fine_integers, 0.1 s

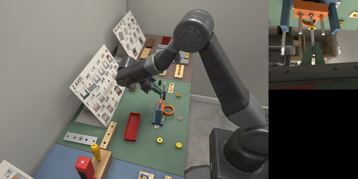R 450 -207 174, -69 -18 -70, 25 -97 0, 7. Base. Camera 382 483 811, 21 -71 -67, -96 -27 -2
45013,-20693,17418,27899,3579,-11667,683,0,0,0

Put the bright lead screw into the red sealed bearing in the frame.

45052,-20657,14587,27894,3594,-11672,49,14,25,1
